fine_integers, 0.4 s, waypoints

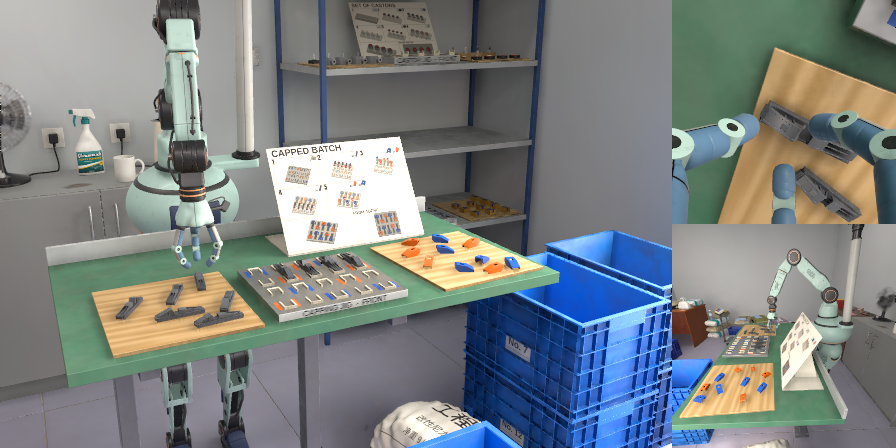R 437 -84 57, 0 0 -100, 99 -17 0, 41, tips 0 -29 146, 25 14 147, -24 14 147. Base. Camera 1956 -429 603, -87 41 -29, 43 90 -1
43662,-8383,5671,24010,20248,82,4114,0,-2866,14638,2493,1450,14658,-2448,1403,14656,0,0,0

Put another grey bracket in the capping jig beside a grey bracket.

43657,-8407,2987,23966,20278,24,4111,0,-2913,14681,2469,1457,14643,-2441,1392,14661,-8,0,0
